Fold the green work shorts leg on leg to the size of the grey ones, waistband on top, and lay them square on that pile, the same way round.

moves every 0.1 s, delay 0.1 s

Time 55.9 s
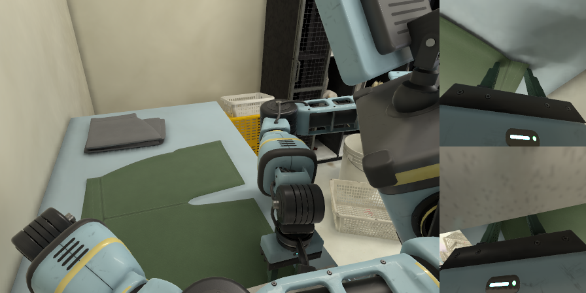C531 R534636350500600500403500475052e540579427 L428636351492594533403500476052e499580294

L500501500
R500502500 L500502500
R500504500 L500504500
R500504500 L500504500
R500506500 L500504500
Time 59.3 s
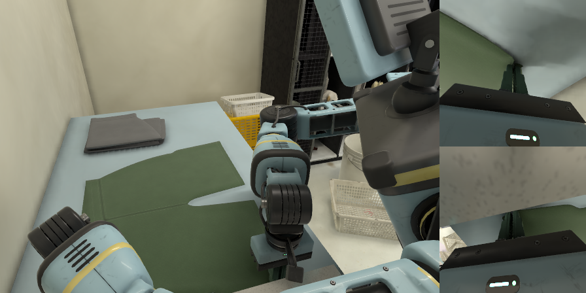C531 R529635349501600499403501476004e540582425 L433636353491594532403499476004e500580290

R499482503498499500500 L500490501497500501500
R498482503498500500500 L499489502497499501500
R497481504498500499500 L499487502497500501500
R497479505498500499500 L499487502497500501500
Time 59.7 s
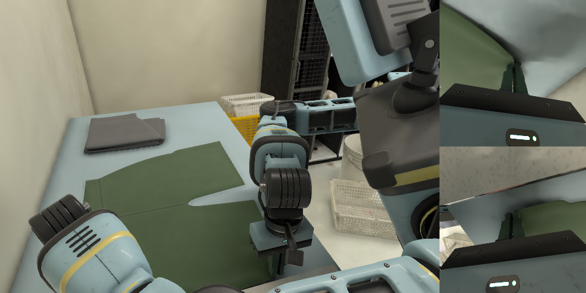C531 R528628350501600496403500475004e540579428 L432632353490595529403497475004e500578291

R497478506497500499500 L499487503498500501500
R497478507497500499500 L499488503497500501500
R496477508498500499500 L499488504497500501500
R496476509498500499500e500487509 L499487504497500502500
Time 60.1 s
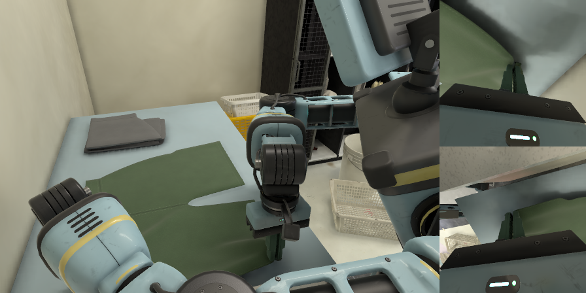C531 R527619352502600493403500475004e539576432 L432627354489596525403495475004e499574293

R496474509497500499500 L498487503496499503500
R495473511496500499500 L498487504495499503500
R494473514496500499500 L498488506495500503500e500488508
R493472515496500499500 L498489506495499504500
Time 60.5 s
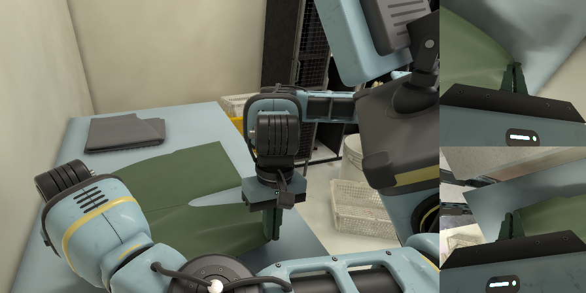C531 R525607357503599487403500475004e540571437 L431620356485597519404490475004e499571296

R492472516496500499500 L498488506495499504500
R492473518496500498500 L498488506495499504500
R492474520496500498500 L497488506495499504500
R492476521496500499500e505492520 L497488507495499504500
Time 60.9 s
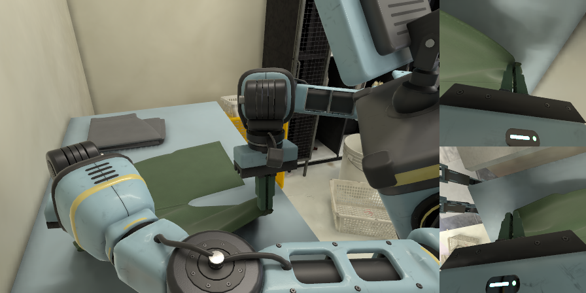C531 R522596364505598482403500475004e541567444 L431616359480597512405484475004e498566300

R493479520496500499500e507483522 L497489507495499504500
R494481519495500499500e508484523 L498490508496499504500
R493483520495500498500 L497490508496499503500
R493485520495500498500 L497490508496500503500
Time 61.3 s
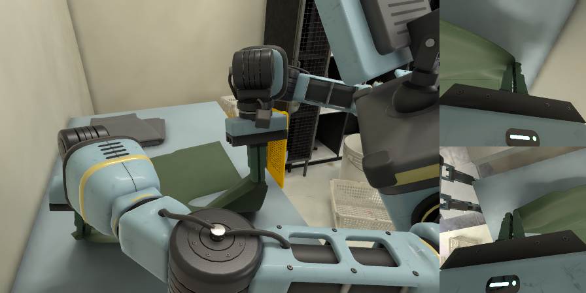C531 R519584374506596474403500475004e544562453 L429611362473596504406475475004e498563305

R494486520496500499500 L497491508495500504500
R494487520496500499500 L498492507496499504500
R494489519496500499500 L498492507496499503500
R494490518496500498500 L497493507496499503500
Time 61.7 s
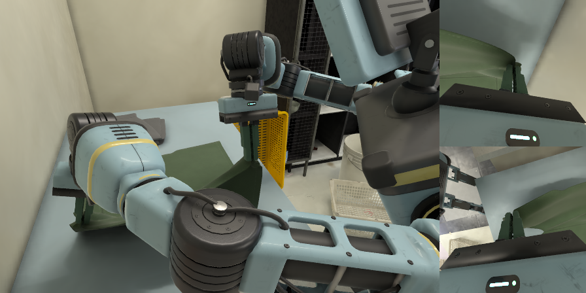C531 R516578383508594467403500475004e546562460 L428607366469595498408469476004e499560311

R494491518496500499500 L497494507497499502500
R495493517497500499500 L498495507497500502500
R496494515497500499500 L498495506497500503500
R497495512497500499500 L498496505
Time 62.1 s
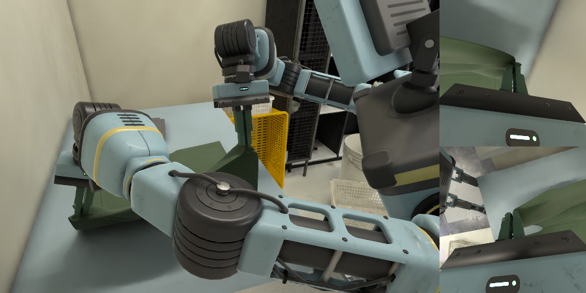C531 R514574390510592462403500475004e548563465 L427604368466594493409465476004e499559317

R498497508 L499497503499500501500
L500499501
hold
hold
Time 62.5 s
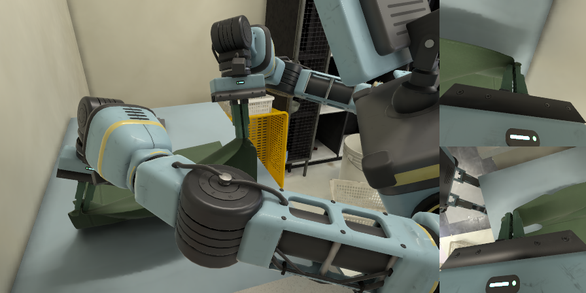C531 R513573395511591459403500475004e549563467 L427603370464593491410462477004e500558319

hold
hold
hold
hold
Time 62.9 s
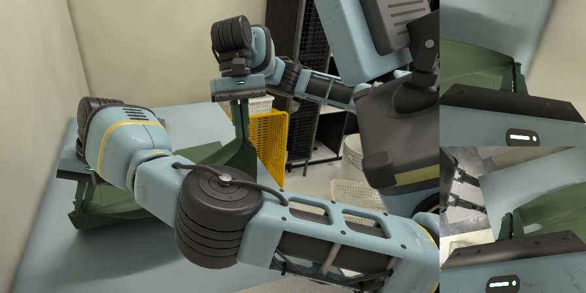C531 R513573394511591459403500475004e549563467 L427603370464593491410462477004e500558319

hold
hold
hold
hold
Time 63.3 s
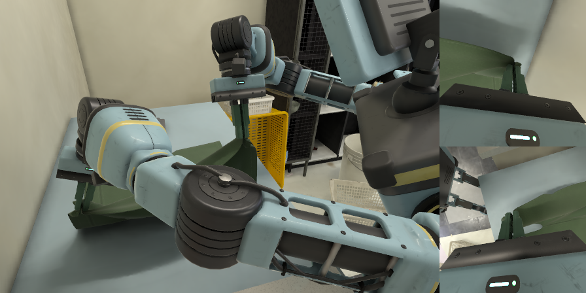C531 R513573394511591459403500475004e549563467 L427603370464593491410462477004e500558319

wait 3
B501499500
B504494500
B508488500
B512482500
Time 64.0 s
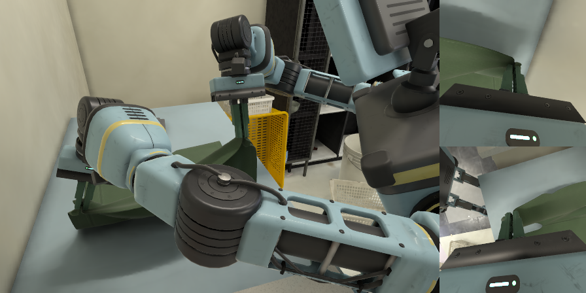C531 R513573395511591459403500475004e549563468 L427603371464593491410462477004e499558320

B516477500
B519472500
B520469500
B522467500
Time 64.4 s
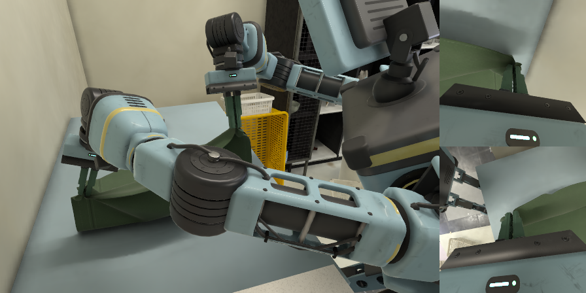C531 R510573407511591459403500475004e546563479 L423603383464593491410462477004e496558332

B523466500
B523466500
B522468500
B520470500
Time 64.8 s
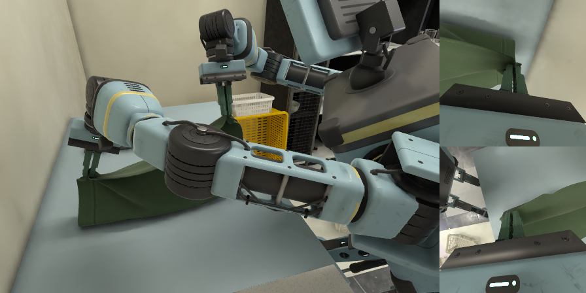C531 R505573424511591459403500475004e541563497 L419603400464593491410462477004e492558349

B518473500
B515477500
B512483500
B508489500
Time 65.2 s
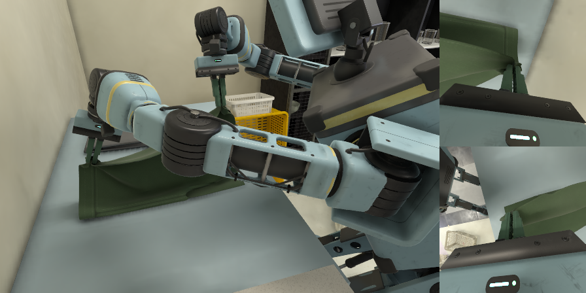C531 R501573440511591459403500475004e538563511 L415603416464593491410462477004e488558363

B503495500
hold
hold
hold
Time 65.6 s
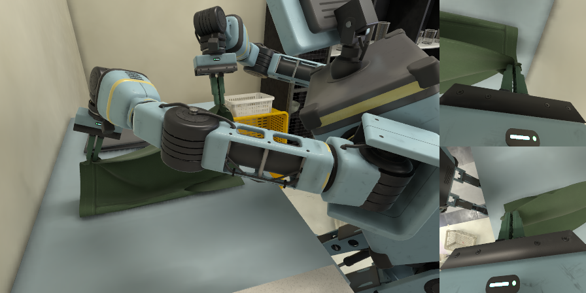C531 R500573442511591459403500475004e537563515 L414603418464593491410462477004e487558367

hold
hold
hold
hold
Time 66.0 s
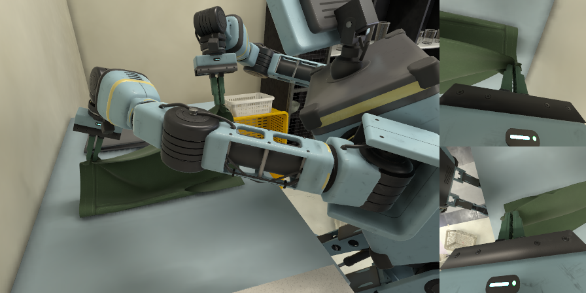C531 R501573442511591459403500475004e537563514 L414603418464593491410462477004e487558367

R500500500
hold
hold
hold
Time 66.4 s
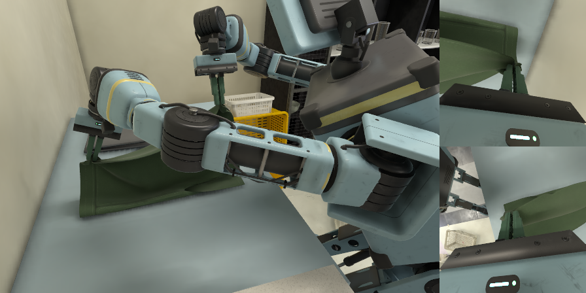C531 R501573442511591459403500475004e537563514 L414603418464593491410462477004e487558367

hold
hold
hold
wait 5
R500505503499500500500 L500501500
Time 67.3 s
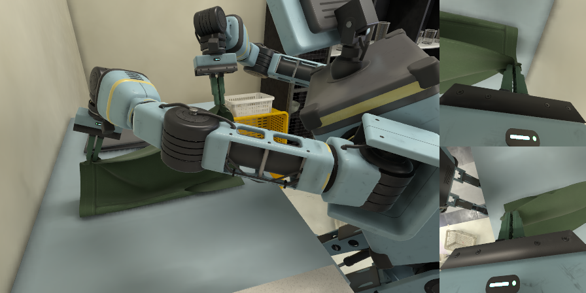C531 R501573442511591459403500475004e537563514 L414603418464593491410462477004e487558367

R499510505498500499500
R499513507497500499500 L499502501499500500500
R499514508497500499500 L499502501
R498515509496500499500 L500503501499499500500
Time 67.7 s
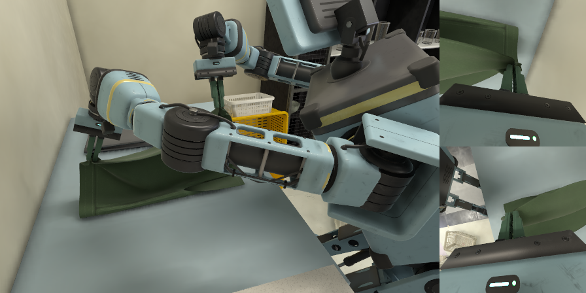C531 R500576444511589457403500475004e538567517 L414603418464593490410462478004e487558367

R498516510496500499500 L500503501499499500500
R498518511496500499500 L499503502
R498518512495500499500 L499503502499500500500
R498518512495500499500 L499503501498500500500
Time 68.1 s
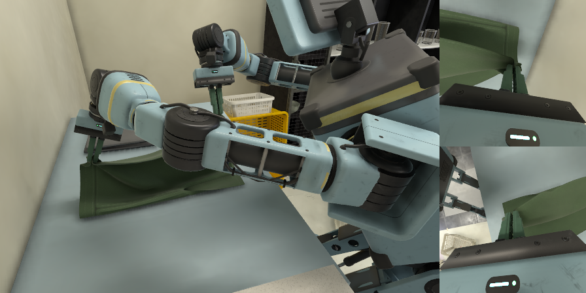C531 R499584448513586451403500475004e540575521 L414605419464593489410462477004e487559369

R497518513495500499500 L499503501498499500500
R497518513495500498500 L500503501
R497518514496500498500 L500504501499500500500
R497517514496500499500 L499504501499500500500
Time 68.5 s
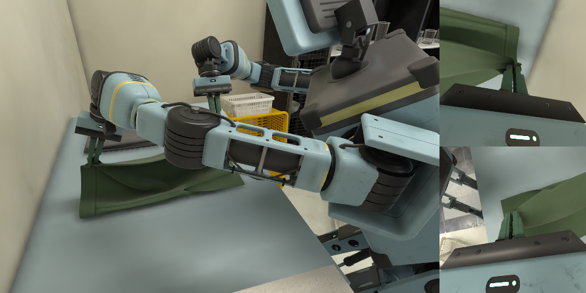C531 R498591453514583445403500475004e544583526 L414606419464593487410462477004e488560371

R497516515495500499500e511510511 L499503501499499500500
R497516515495500499500e510511509 L499503501499499500500
R497515514496500499500e509512507 L499503501
R497514513496500499500 L499503501499500500500
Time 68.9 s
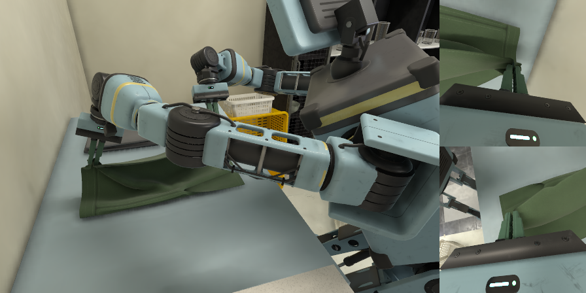C531 R497598460515578440403500475004e549588530 L414607419465592485410462477004e488561374

R497512513496500499500 L499502501498500499500
R498511512496500499500 L500502501
R498510511497500498500 L500502501499499500500
R498509510497500499500 L499502500
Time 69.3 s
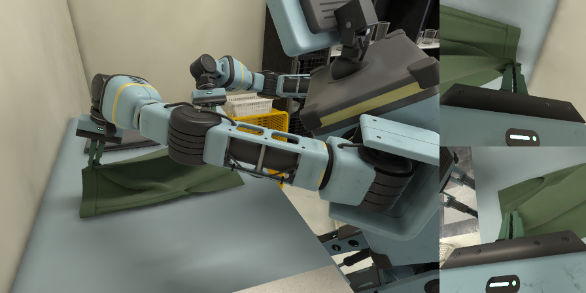C531 R496605466517573434403499475004e552593532 L413609420466593483410463477004e488561376

R498507508498500500500 L499502500
R499504505499500499500 L500501500
L500500500
R500500500500500500500
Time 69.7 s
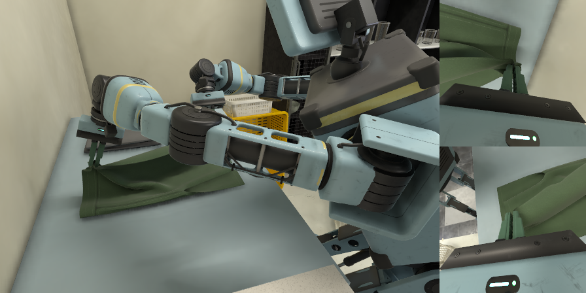C531 R495608470517571432403500475004e553595533 L413610420466592483410463477004e488562377

hold
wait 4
R500499500
R500494499501500500500 L500499499
R501488497502500501500 L500498498
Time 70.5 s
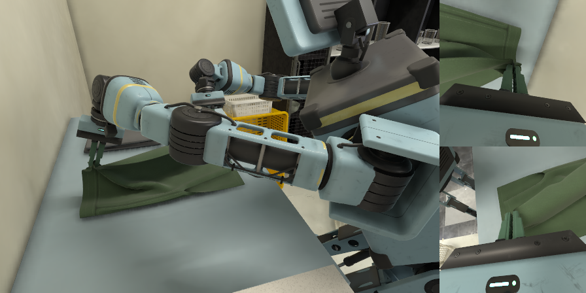C531 R495608470517571432403500475004e553595533 L413610420466592483410463477004e488562377

R501484495503500501500 L500498498
R501483494503500500500 L501498498
R501481493503500501500 L501497498501501500500
R502480493504500501500 L500497498
